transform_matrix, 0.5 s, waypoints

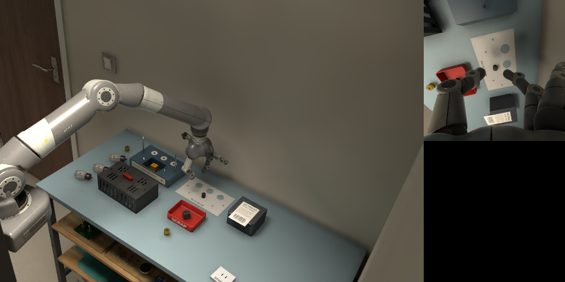R 669 -399 123, 5 -3 -100, 87 -48 6, 37, tips 0 -31 176, 30 123 159, 0 29 178, -30 125 157. Base. Camera -629 -861 1272, 77 25 -58, 37 -93 9
matrix: 0.483 0.874 0.055 0.669 0.876 -0.482 -0.030 -0.399 0.000 0.062 -0.998 0.123; gripper: 0.037; thumb: 0.000 -0.031 0.176; index: 0.030 0.123 0.159; middle: 0.000 0.029 0.178; ring: -0.030 0.125 0.157
base: 0.000 0.000 0.000

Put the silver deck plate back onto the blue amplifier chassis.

matrix: 0.254 0.966 0.054 0.663 0.967 -0.254 -0.011 -0.436 0.003 0.055 -0.998 0.077; index: 0.030 0.125 0.157
